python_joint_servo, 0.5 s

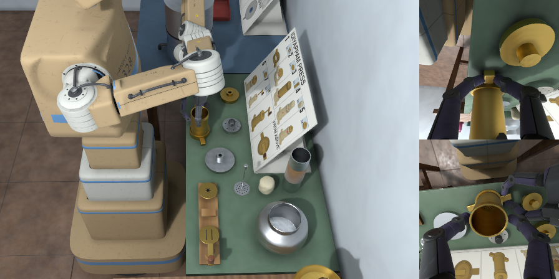R joints 99 -11 -111 93 -66 7 112, 307 -9 99, 0 0 -100, 13 99 0, 62, tips 0 -40 146, 0 39 147. L joints 72 25 -113 113 -32 -31 -4, 296 40 15, 15 -49 -86, 95 30 0, 11, tips 0 14 145, 0 -14 146. Torso joints 498. Base. Camera 277 -942 1219, 4 59 -80, 100 -3 3
right.servo_j([1.735, -0.192, -1.945, 1.628, -1.159, 0.115, 1.953])
right.gripper.move(0.062)
right.move_thumb(0.000, -0.040, 0.146)
right.move_index(0.000, 0.039, 0.147)
left.servo_j([1.252, 0.436, -1.970, 1.978, -0.558, -0.542, -0.074])
left.gripper.move(0.011)
left.move_thumb(0.000, 0.014, 0.145)
left.move_index(0.000, -0.014, 0.146)
torso.move(0.498)
base.move(0.000, 0.000, 0.000)

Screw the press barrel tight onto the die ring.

right.servo_j([1.715, -0.187, -1.923, 1.623, -1.186, 0.096, 2.090])
right.gripper.move(0.038)
right.move_thumb(0.000, -0.011, 0.139)
right.move_index(0.000, 0.000, 0.134)
left.servo_j([1.250, 0.435, -1.971, 1.977, -0.556, -0.544, -0.076])
left.gripper.move(0.000)
left.move_thumb(0.000, -0.011, 0.131)
left.move_index(0.000, 0.021, 0.126)
